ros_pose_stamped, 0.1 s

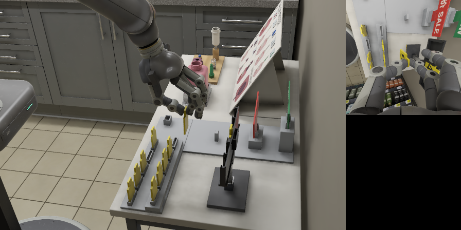R 622 74 213, 33 3 -94, 94 -5 33, 0, tips 0 0 171, 30 54 178, 0 21 181, -30 54 178. Base. Camera 813 -834 835, -19 80 -57, 98 19 -6
pose: {position: {x: 0.6219, y: 0.0742, z: 0.2130}, orientation: {x: 0.714, y: 0.680, z: 0.132, w: 0.105}}
gripper: {position: 0.0000}
thumb: {thumb_x: 0.0000, thumb_y: -0.0003, thumb_z: 0.1710}
index: {index_x: 0.0303, index_y: 0.0543, index_z: 0.1780}
middle: {middle_x: 0.0000, middle_y: 0.0213, middle_z: 0.1813}
ring: {ring_x: -0.0303, ring_y: 0.0541, ring_z: 0.1778}
base: {forward: 0.0000, left: 0.0000, turn_left: 0.000}

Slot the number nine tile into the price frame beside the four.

pose: {position: {x: 0.6479, y: 0.0387, z: 0.2419}, orientation: {x: 0.717, y: 0.677, z: 0.132, w: 0.106}}
thumb: {thumb_x: 0.0000, thumb_y: 0.0018, thumb_z: 0.1703}
index: {index_x: 0.0303, index_y: 0.0550, index_z: 0.1780}
middle: {middle_x: 0.0000, middle_y: 0.0120, middle_z: 0.1784}
ring: {ring_x: -0.0303, ring_y: 0.0543, ring_z: 0.1778}
base: {forward: 0.0001, left: 0.0000, turn_left: 0.000}
